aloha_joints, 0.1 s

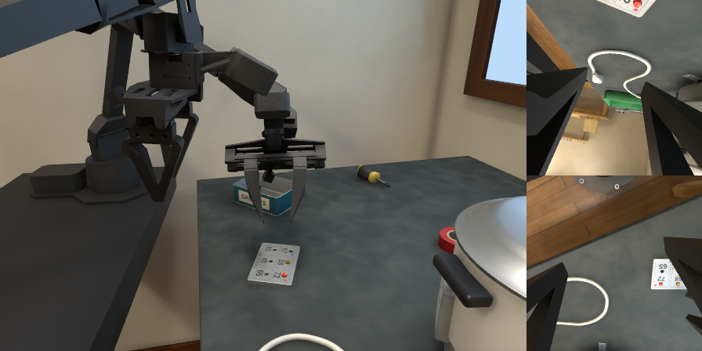R joints 62 40 34 5 108 66, 288 -3 184, -8 1 -100, 4 100 0, 66. L joints 34 24 92 57 52 -96, 416 69 96, -6 -76 -65, 99 -11 3, 37. Camera 371 -384 334, 6 93 -37, 100 -7 -3
[0.589, 0.413, 1.614, 1.003, 0.907, -1.679, 0.57, 1.088, 0.696, 0.587, 0.079, 1.891, 1.152, 1.00]

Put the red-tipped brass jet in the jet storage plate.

[0.582, 0.369, 1.616, 0.975, 0.935, -1.639, 0.57, 1.088, 0.696, 0.587, 0.079, 1.891, 1.152, 1.00]
